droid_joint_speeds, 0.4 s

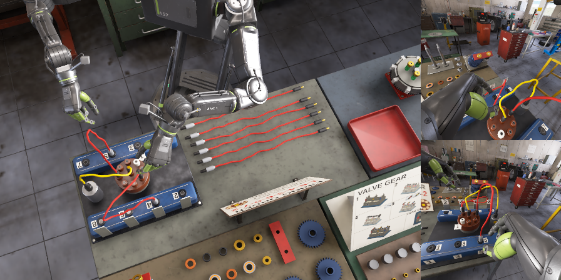R joints 86 53 -81 103 79 -44 51, 557 -124 213, 2 52 -85, 98 17 13, 12, tips 15 28 125, 15 66 126, 6 44 74, -10 40 66, -21 39 59. L joints 74 29 -50 84 46 -72 83, 671 106 271, 28 -59 -76, -90 -44 1, 19, tips 15 -27 124, 15 -76 126, 6 -44 74, -10 -41 66, -21 -39 60. Torso joints 441. Base. Camera 1006 462 1458, -37 -13 -92, -34 94 0

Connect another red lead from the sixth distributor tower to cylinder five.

[0.00, 0.00, 0.00, 0.01, 0.00, 0.00, 0.00, 0.87, 0.000, 0.000, 0.000, 0.000, 0.000, 0.000, 0.000, 0.000, 0.000, 0.000, 0.000, 0.000, 0.000, 0.000, 0.000, 0.04, -0.49, -0.12, -0.86, -0.54, 0.28, 0.31, 0.90, 0.002, -0.018, -0.005, 0.002, 0.023, -0.004, 0.000, 0.000, 0.000, 0.000, 0.000, -0.003, 0.001, 0.000, -0.002, 0.000, 0.000, 0.000, 0.000]
